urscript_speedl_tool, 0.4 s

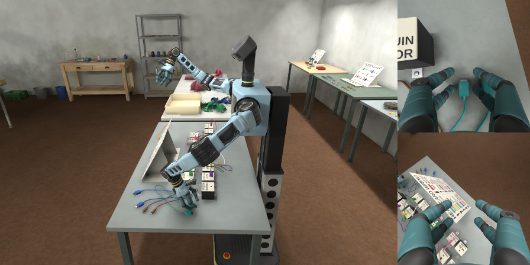R -258 385 1611, -42 83 -38, -68 0 73, 40, tips 19 -28 131, 19 28 131, -19 28 131, -19 -28 131. L -49 859 970, 50 86 -9, -17 0 -98, 32, tips 19 24 131, 19 -24 131, -19 -24 131, -19 24 131. Base. Camera 888, -1 43 90, 100 2 0

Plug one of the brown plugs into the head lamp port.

speedl(in_tool([-0.001, 0.000, 0.000, 0.00, 0.00, 0.00]), a=5) # right
rq_move(163) # right
set_thumb([0.000, 0.000, 0.000]) # right
set_index([0.000, 0.000, 0.000]) # right
set_middle([0.000, 0.000, 0.000]) # right
set_ring([0.000, 0.000, 0.000]) # right
speedl(in_tool([-0.003, 0.000, 0.005, 0.00, 0.00, 0.00]), a=5) # left
rq_move(202) # left
set_thumb([0.000, -0.014, -0.001]) # left
set_index([0.000, 0.011, 0.000]) # left
set_middle([0.000, 0.013, 0.000]) # left
set_ring([0.000, -0.011, -0.001]) # left
set_base([0.000, 0.000, 0.000])
